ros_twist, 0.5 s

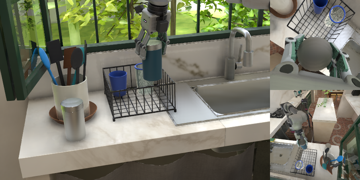R 760 365 251, 28 10 -95, 34 -94 1, 68. Camera -368 633 609, 90 -16 -40, -20 -98 -5

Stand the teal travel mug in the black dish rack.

twist: {linear: {x: 0.125, y: 0.003, z: -0.043}, angular: {x: 0.01, y: 0.00, z: 0.05}}
gripper: {position: 0.055}
